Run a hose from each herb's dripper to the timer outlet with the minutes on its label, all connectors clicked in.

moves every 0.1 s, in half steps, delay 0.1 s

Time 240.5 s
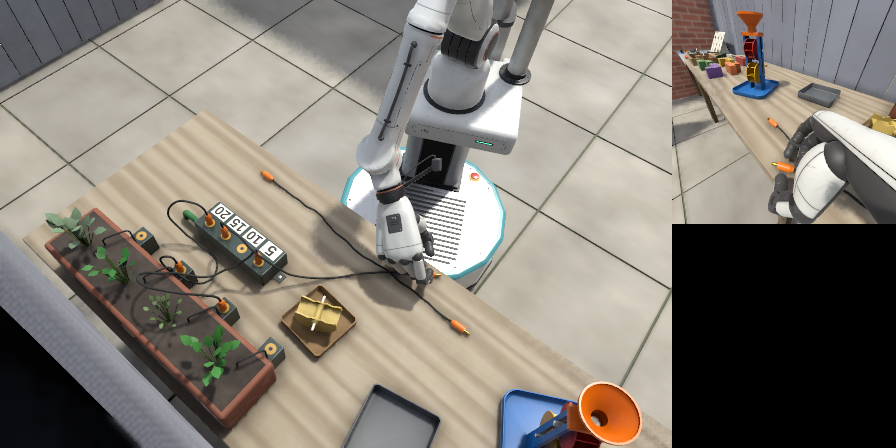C557 R561767396552585492485500401016t524540655i524594657m509561605r486557594l470555585e559629481

R499500498
R499504496
R498506494
R496506495
R496506495
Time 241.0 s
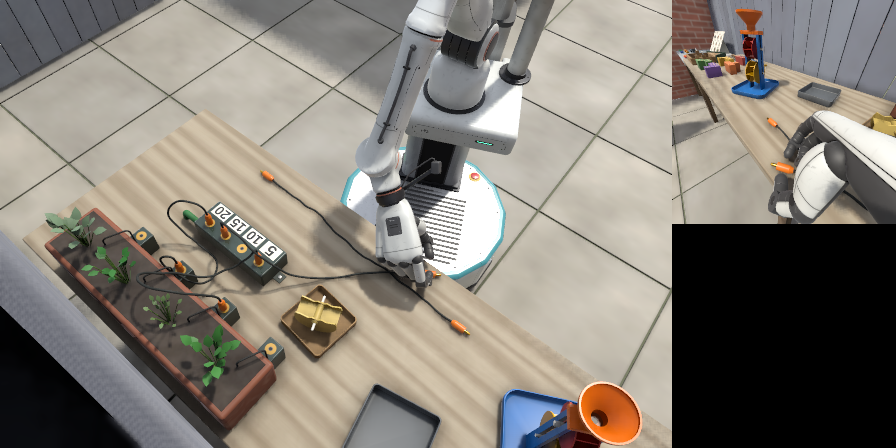C557 R560769395552585492485500401016t524540655i524594657m509561605r486557594l470555585e558630479

R498508494
R498506494
R496506495
R496506495
R499508496
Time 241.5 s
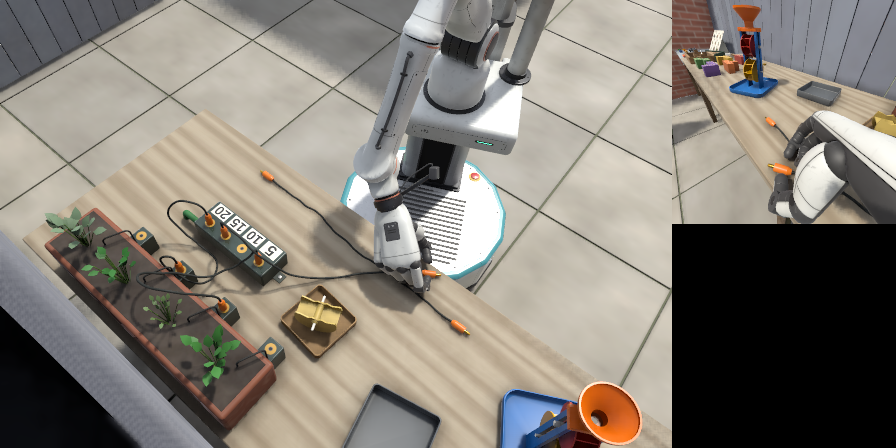C557 R559771393552585492485500401016t524540655i524594657m509561605r486557594l470555585e557632477

R499508498
R500510500
R501510502
R501510502
R501508502
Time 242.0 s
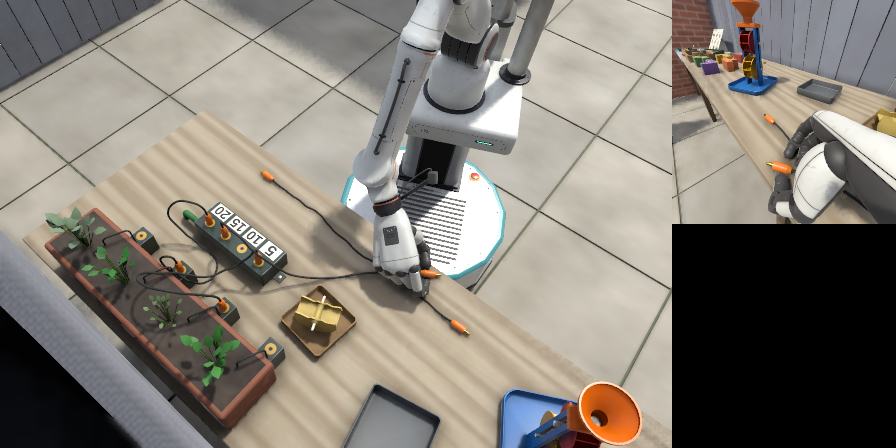C557 R559774392552585492485500401016t524540655i524594657m509561605r486557594l470555585e556634475

R501508502
R501498502
Rr499500500
hold
hold
